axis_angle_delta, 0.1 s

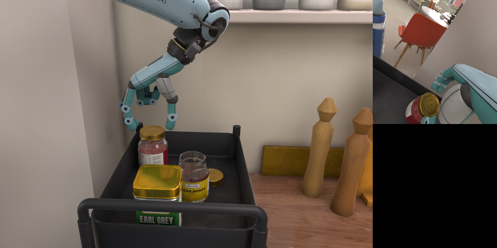R 496 -673 812, -1 0 -100, 62 79 -1, 65, tips 18 14 148, 28 97 149, 8 97 149, -12 48 79, -26 46 71. Camera -78 -390 1069, 77 -51 -38, -55 -83 0

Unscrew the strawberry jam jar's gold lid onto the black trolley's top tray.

position: -0.1 -0.2 0.0; rotation: -0.01 -0.03 -1.00 26.5; gripper: 6.5; thumb: 0.0 0.0 0.0; index: 0.0 0.0 0.0; middle: 0.0 0.0 0.0; ring: 0.0 0.0 0.0; little: 0.1 0.0 0.0
